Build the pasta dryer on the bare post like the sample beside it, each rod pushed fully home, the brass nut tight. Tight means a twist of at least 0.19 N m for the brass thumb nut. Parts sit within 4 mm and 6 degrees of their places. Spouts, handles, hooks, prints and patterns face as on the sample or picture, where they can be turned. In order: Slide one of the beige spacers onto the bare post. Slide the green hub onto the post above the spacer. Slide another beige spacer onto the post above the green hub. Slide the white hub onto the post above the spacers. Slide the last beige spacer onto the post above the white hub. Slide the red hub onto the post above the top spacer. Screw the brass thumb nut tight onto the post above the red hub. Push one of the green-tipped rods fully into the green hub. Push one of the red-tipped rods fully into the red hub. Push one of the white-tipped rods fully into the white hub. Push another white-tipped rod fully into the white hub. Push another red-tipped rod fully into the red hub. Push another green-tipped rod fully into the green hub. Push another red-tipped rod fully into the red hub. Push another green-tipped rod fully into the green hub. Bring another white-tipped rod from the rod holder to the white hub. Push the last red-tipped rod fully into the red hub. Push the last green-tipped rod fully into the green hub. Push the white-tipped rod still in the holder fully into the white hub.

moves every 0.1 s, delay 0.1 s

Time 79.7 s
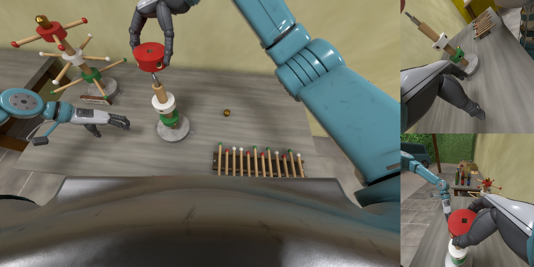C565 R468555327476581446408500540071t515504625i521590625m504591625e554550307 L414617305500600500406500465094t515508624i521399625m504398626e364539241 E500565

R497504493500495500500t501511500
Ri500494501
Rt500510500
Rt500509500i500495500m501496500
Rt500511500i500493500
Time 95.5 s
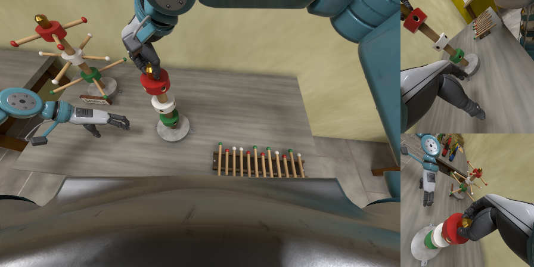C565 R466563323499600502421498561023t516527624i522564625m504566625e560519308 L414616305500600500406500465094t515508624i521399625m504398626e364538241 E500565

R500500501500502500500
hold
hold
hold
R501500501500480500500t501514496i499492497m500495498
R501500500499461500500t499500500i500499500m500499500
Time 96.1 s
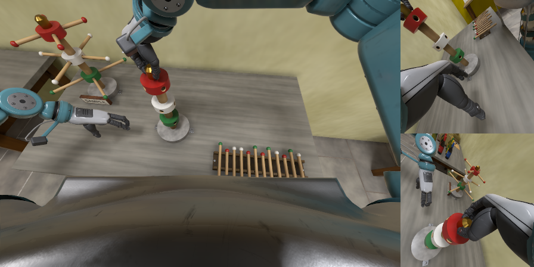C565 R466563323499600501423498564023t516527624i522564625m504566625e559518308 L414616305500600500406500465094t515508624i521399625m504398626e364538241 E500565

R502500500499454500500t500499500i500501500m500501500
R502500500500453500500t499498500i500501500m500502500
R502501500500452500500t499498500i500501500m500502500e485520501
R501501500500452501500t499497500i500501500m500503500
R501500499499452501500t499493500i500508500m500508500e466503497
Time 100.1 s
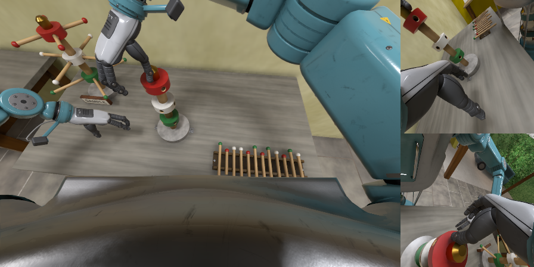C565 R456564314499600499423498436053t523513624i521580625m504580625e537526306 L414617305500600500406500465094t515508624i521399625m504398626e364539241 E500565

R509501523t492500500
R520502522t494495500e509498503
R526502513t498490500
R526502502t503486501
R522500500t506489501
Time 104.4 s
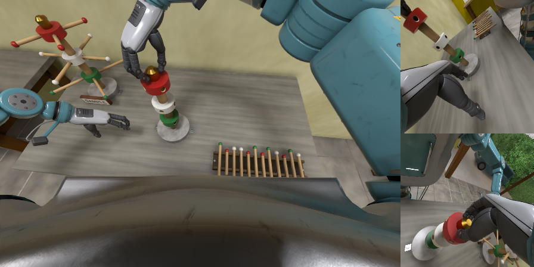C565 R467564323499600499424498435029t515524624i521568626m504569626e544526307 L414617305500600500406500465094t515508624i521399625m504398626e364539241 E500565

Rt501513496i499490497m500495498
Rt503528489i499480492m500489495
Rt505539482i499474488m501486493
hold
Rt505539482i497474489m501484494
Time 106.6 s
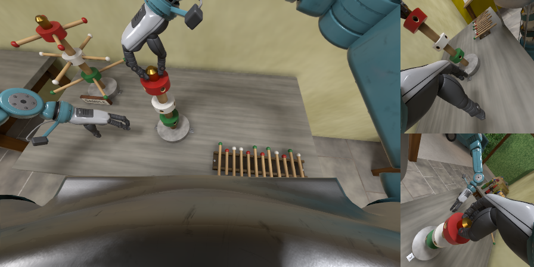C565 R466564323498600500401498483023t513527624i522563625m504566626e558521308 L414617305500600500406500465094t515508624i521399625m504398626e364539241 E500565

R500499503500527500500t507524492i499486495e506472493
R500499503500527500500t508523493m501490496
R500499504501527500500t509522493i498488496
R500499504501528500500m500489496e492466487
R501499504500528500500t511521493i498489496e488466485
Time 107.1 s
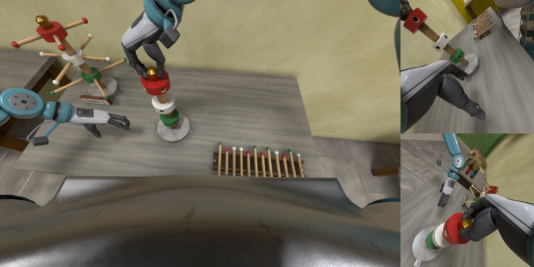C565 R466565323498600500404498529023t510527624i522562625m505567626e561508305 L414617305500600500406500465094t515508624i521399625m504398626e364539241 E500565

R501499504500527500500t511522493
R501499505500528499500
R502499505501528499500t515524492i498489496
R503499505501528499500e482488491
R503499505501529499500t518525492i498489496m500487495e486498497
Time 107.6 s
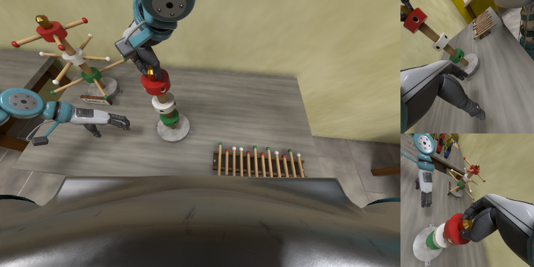C565 R465565323498600501428498569022t507527623i522561625m505568626e554494298 L414617305500600500406500465094t515508624i521399625m504398626e364539241 E500565

R504498505500529499500e485507502
R504498505500529499500t521525492m499486495e485511504
R505498505501529499500e484514505
R505498505501525499500t523523493i497492497e485513504
R506498505500519499500t523522494i497493497m500487495e489510503
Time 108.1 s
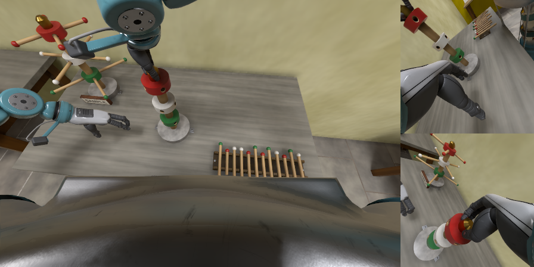C565 R465565323499600501466499594021t503528622i523559624m504568626e546498299 L415617305500600500406500465094t515508624i521399625m504398626e365539241 E500565

R507498505500513499500t524520495i497494498e494505501
Rt509517496m500490497e498501500
Rt499515496i499493498m501488497
R510498503501503499500t495509497
Rt496509497
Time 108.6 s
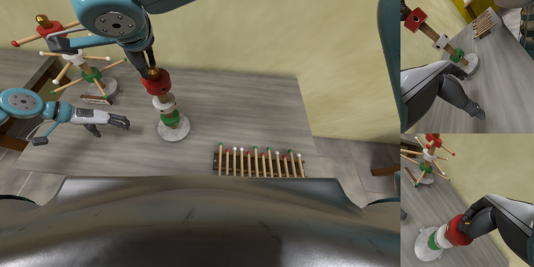C565 R464565323499600501481499598010t521537622i521556624m504568626e543501300 L415617305500600500406500465094t515508624i521399625m504398626e365539241 E500565

Rt495506498i499497499m500489497
Rt495502499i499499499m500490497
Rt494500500i499501500m500492498
Rt494497501i499502501
R512499504t494497501i499503501m500493498
R514499504t494496501e509504504
R514499504i499503500e509504504
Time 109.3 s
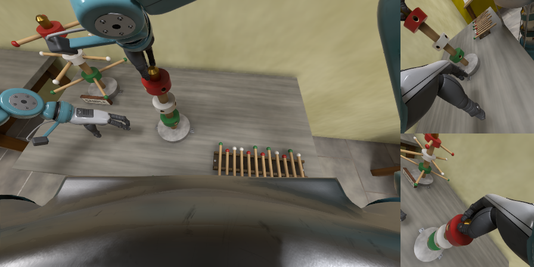C565 R465565323498600501482498598013t521535623i522556624m504568627e543501300 L415617305500600500406500465094t515508624i521399625m504398626e365539241 E500565

R514499504500503498500t494495501i499504501e507503503
R514499504500507498500e501506503
R513499505500513498500m500493498e497511504
R513500505500520498500e490516504
R513500504501524498500t498500500e487518503
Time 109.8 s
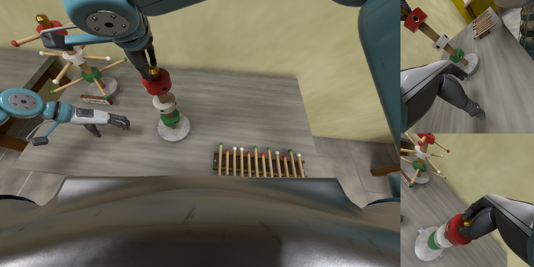C565 R466564324499600501493499600021t519529624i522561626m505568627e542505301 L415617305500600500406500465094t515508624i521399625m504398626e365539241 E500565

R510501501501521499500t496503499i499498499
R510501500500516498500t496505499i499497499m499493498
R510500500500510498500t498507499i499497499
Rt499510497i498495498m499491497
Rt499512497i498494498
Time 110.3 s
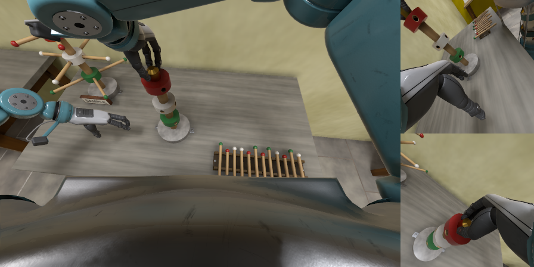C565 R465564324499600502519498598022t517527625i523561625m504568627e535510301 L415617305500600500406500465094t515508624i521399625m504398626e365539241 E500565

Rt499510497i498495498
Rt499511497i498494498
Rt499512497
Rt499513497i498493498m501490497
hold
Rt499510497i498495498m500492497
R510500500499500499500t500503499i499498499m499497499
R510500500499499499500t500499500i500501500m499500500
R510500500500498498500t500499500i500501500m500501500
R509500500500498498500t499498500i499502500m500502500
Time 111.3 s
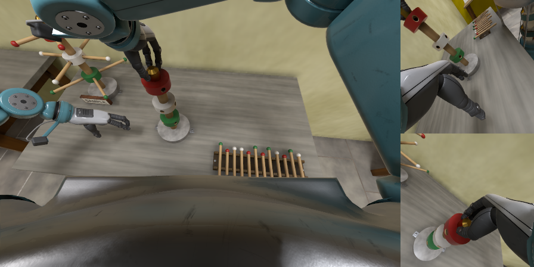C565 R466564324499600501516499599024t518527625i524562625m504569627e536510301 L415617305500600500406500465094t515508624i521399625m504398626e365539241 E500565

R509500501500498499500t498497500i499502500m500503500
Rt498494500i499507500m500505500
Rt497488500i499516500m500508499
R506498501t498490500i498516499m500506499
R500488500500503499500t499495500i497509500m500503499
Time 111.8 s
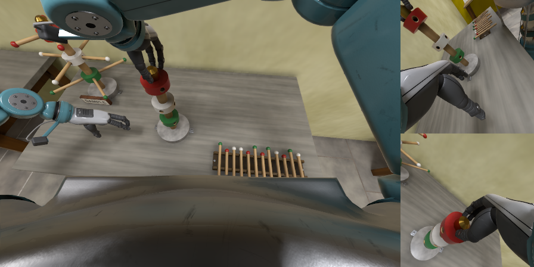C565 R467564324499600502513498599042t516518625i523574626m504576626e537510302 L414617305500600500406500465094t515508624i521399625m504398626e364539241 E500565

R499478500500505499500t499500500i498501500
R504477499499503500500m501499499
R512483499498500500500i500498500
R525495500496494501500t500501500
R537506500494489501500i500499500e550502511
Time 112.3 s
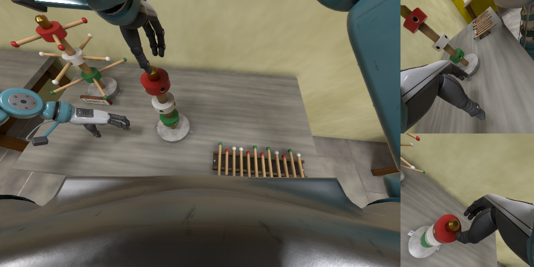C565 R471555324500600500516500599046t515516625i521578626m504577625e539506301 L414617305500600500406500465094t515508624i521399625m504398626e364539241 E500565

R547515500493486502500
R551519500492484502500
R551521499492483502500
R551521498493484502500
R551521496494484503500e566521487
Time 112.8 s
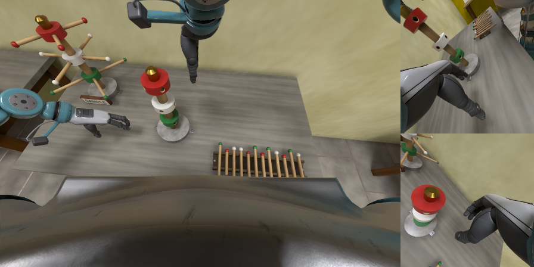C565 R496564323498599487488513598046t515516625i521577626m505577625e571513305 L414617305500600500406500465094t515508624i521399625m504398626e364539241 E500565

R551520494495484503500
R551520493496484504500
R551519492497484505500
R552519490497484505500
R552519489498484505500
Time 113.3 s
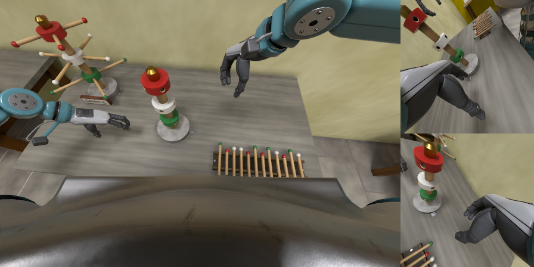C565 R524574319496598479458518589046t515516625i521577626m505577625e605525294 L414617305500600500406500465094t515508624i521399625m504398626e364539241 E500565

R551519489499485506500
R551519488500485506500
R550520486500485504500
R549521484501485503500
R548522484501485502500
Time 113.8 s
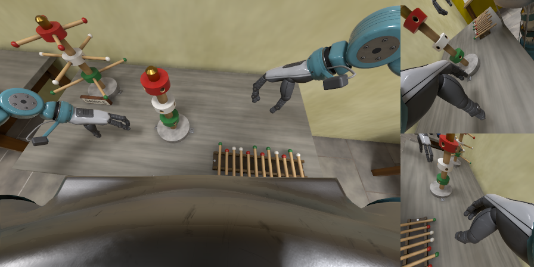C565 R551585313492597476433513573046t515516625i521577626m505577625e628535266 L414617305500600500406500465094t515508624i521399625m504398626e364539241 E500565

R548522483502486501500
R547523481503487500500
R545524480504487499500
R544525478505487498500
R543526477505488497500
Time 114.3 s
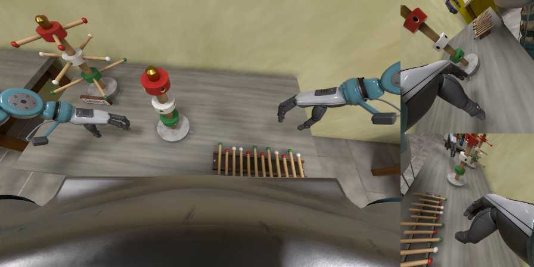C565 R579599302497598481416508553046t515516625i521577626m505577625e635535239 L414617305500600500406500465094t515508624i521399625m504398626e364539241 E500565

R542526476506489496500
R541526476506489495500e500497471
R540526476506490495500e499499473
R537524478506490496500
R530519482505492496500
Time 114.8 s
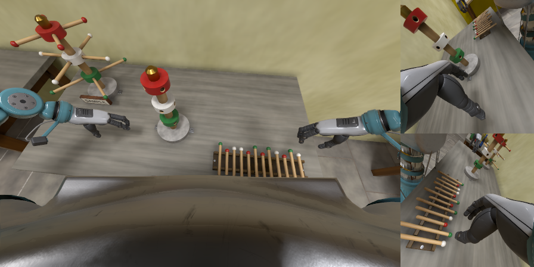C565 R599612291506599491409509539046t515516625i521577626m505577625e635534226 L414617305500600500406500465094t515508624i521399625m504398626e364539241 E500565

R522514487503494497500
R512507494
hold
hold
hold
hold
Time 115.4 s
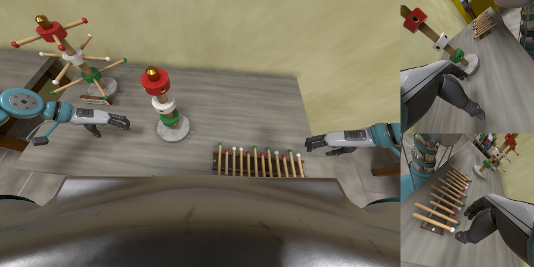C565 R607617286509599496406510533046t515516625i521577626m505577625e635533222 L414617305500600500406500465094t515508624i521399625m504398626e364539241 E500565

hold
B501506503
B502517509
B504530516
B506541521
B506549525
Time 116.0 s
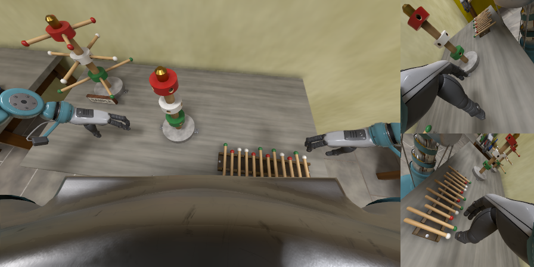C565 R607617287509600496406510533046t515516625i521577626m505577625e634533222 L414617305500600500406500465094t515508624i521399625m504398626e364539241 E500565

B507556529
B507561532
B507562533
R499500500 B507562533
R501501499501500500500 B507559531
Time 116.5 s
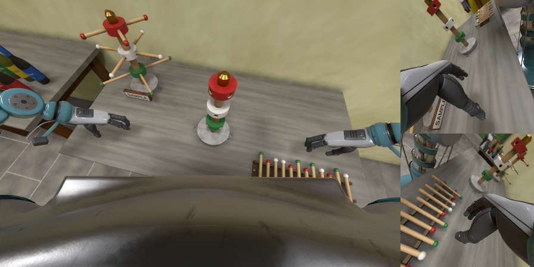C565 R607617286509599496406510533046t515516625i521577626m505577625e635533222 L414617305500600500406500465094t515508624i521399625m504398626e365539241 E500565

B507553528
R500500500 B506546524
B505537519
B503526514
B502513508
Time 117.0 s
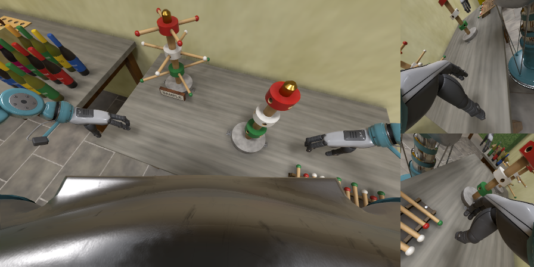C565 R607617287510599496406510533046t515516625i521577626m505577625e635533222 L415617305500600500406500465094t515508624i521399625m504398626e365539241 E500565

hold
hold
hold
hold
hold
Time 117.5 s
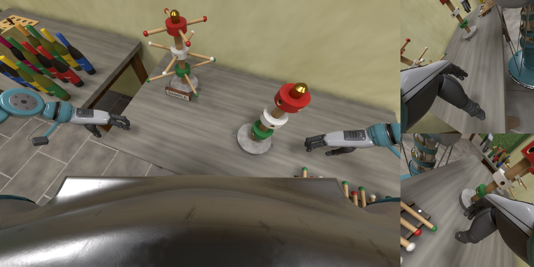C565 R607617287509599497406510533046t515516625i521577626m505577625e634533222 L414617305500600500406500465094t515508624i521399625m504398626e364539241 E500565

hold
hold
R500502500 L500502500
R500508500e500496508 L500509500e500508501
R500516500e500496512 L500516500e500514502
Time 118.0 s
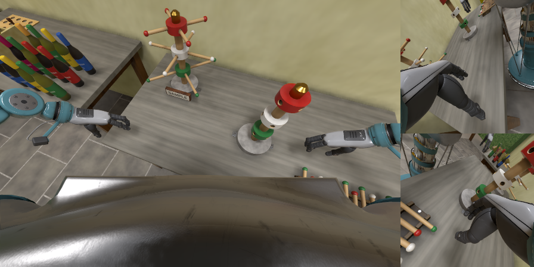C565 R607617287509599497406510533046t515516625i521577626m505577625e635533222 L414617305500600500406500465094t515508624i521399625m504398626e364539241 E500565

R499518500e500501512 L500518500e499515502
R500512501e499501508 L500512501e500510501
Re499497507
hold
hold
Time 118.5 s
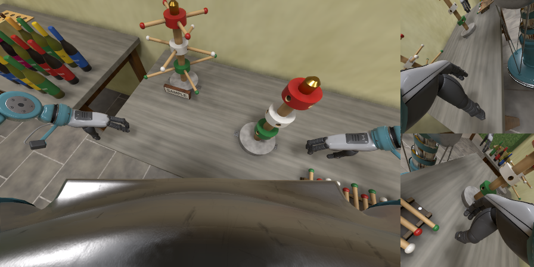C565 R607616284509599497406510533046t515516625i521577626m505577625e634524224 L414616302500600500406500465094t515508624i521399625m504398626e364537239 E500565

R500501500
hold
E498499
E484494
E456485
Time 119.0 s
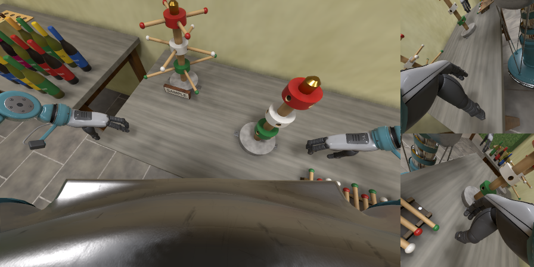C565 R607616284509599497406510533046t515516625i521577626m505577625e634523225 L414616302500600500406500465094t515508624i521399625m504398626e364537239 E500565

E423473
E392462
E371454
E361451
E366453
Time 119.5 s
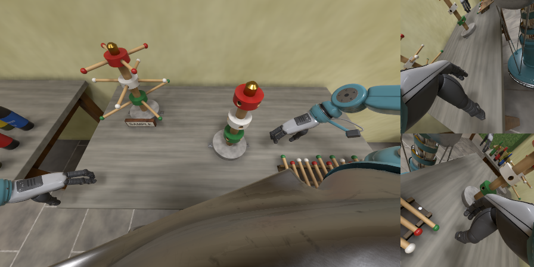C557 R577619322510599501401510491046t515516625i521577626m505577625e626526279 L394619258500600500429500429094t515508624i521399625m504398626e374540180 E476557

E383459
E412469
E447481
hold
hold
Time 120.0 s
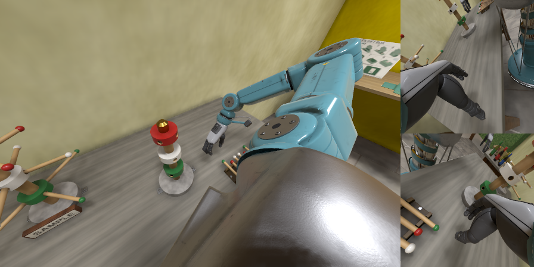C545 R513623346508599506423510438046t515516625i521577626m505577625e578530339 L397623192500600500481500402094t515508624i521399625m504398626e424544116 E442545

hold
hold
hold
hold
R508500494t500503500i500497500m500498500
R517501487t500509500i500491500m500492500
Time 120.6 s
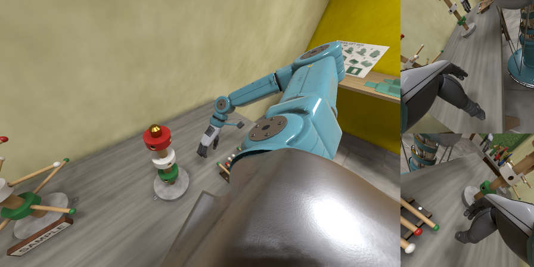C544 R510623346508600507425510435046t515516625i521577626m505577625e575530341 L398623189500600500484500401094t515508624i521399625m504398626e428544113 E440544

R526502481t500512500i500487500m500488500
R531503477t500508500i500495500m500492500
R534503475t501511497i500493498m500497499
R533504475500501500500t500501500i500497500m500499500
R528507479t500504499i500496499m500499500
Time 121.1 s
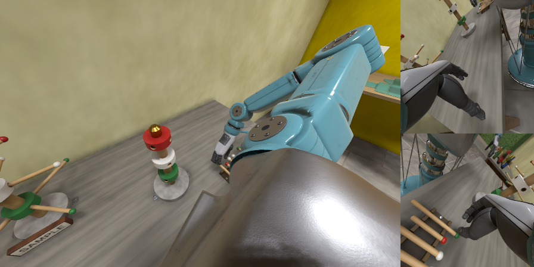C544 R525625335508599507424510435020t516531623i521565625m505566625e581523333 L398623189500600500484500401094t515508624i521399625m504398626e428544113 E440544

R521511484t501518494i499488496m500493498
R512515491t500500501i500500501m500499500
R505516496t500502500i500499500m500499500
R501510499t501511496i500492498m500495499
Rt499495501i500503501m500500501
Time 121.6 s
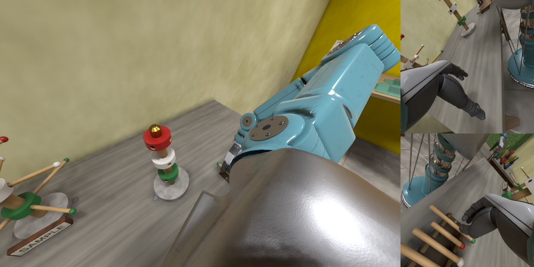C544 R533631329508599507424510436010t516536623i521559624m505563624e584522330 L398623189500600500484500401094t515508624i521399625m504398626e428544113 E440544

R500500500
hold
hold
hold
hold
R500512500
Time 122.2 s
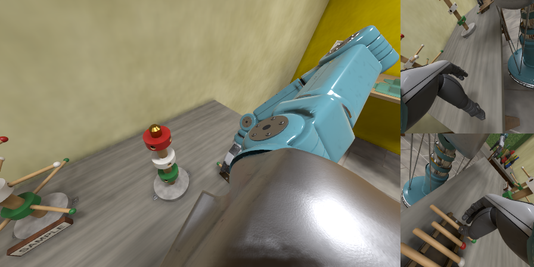C544 R533632329508599507424510436017t514531624i521563626m505563625e584523331 L398623189500600500484500401094t515508624i521399625m504398626e428544113 E440544

R499523500
R499525500
R500520500
R500511500
hold
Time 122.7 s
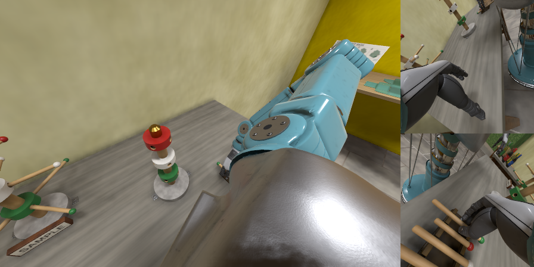C544 R533641329508599506424510436017t514531624i521563626m505563625e581529336 L398623189500600500484500401094t515508624i521399625m504398626e428544113 E440544

R500500500
hold
Rt501503500i500496500m500497500 L501500502t500498500i500503500m500502500
Rt501505500i500494500m500495500 L502499512501499500500t500492500i500508500m500508500
Ri500494500 L504498524501498500500t500489500i500511500m500511500
Rt500504500i500497499m500495500 L507497537501498500500t500489500i500511500m500511500
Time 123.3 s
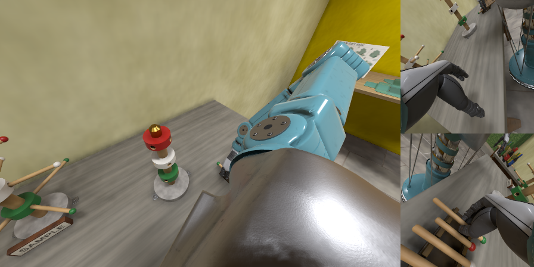C544 R533642329508599507424510436011t515534624i521560626m505560625e580530336 L399623192500600501485501401083t515503625i521405626m504403626e428545114 E440544

Rt500501500i500497499m500499500 L509496547502497500500t500489500i500511500m500512500
Rt500504499i500495498m500499499 L509495551503496499500t500489500i500511500m500512500
R500499501t501508497i500492498m500498498 L509495551503496499500t500489500i500511500m500512500
R500488501t501510497i500491497m500497498 L509495552503497500500t500490500i500512500m500512500
R500477501m500496498 L510496552502497500500t500491500i500512500m500513500
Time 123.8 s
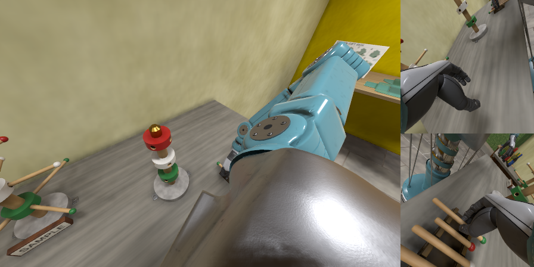C544 R533641329508599507424510436008t515535624i521558626m505559625e580530336 L403621218501600505490505401048t515486625i521422626m504422626e420560123 E440544

R496471501500499500500 L510496552502497500500t500491500i500511500m500512500
R489471503499498500500t501510497 L509496552503497500500t500490500m500506500
R478474508498496500500i499493498m500497499 L508497552503497500500t500499499i500503499m500502499e486522543
R467479513497494500500 L508497552502498501500t500495499i500505499m500503499
R457485516497493501500 L509497552502498501500t500496500i500501500m500501500
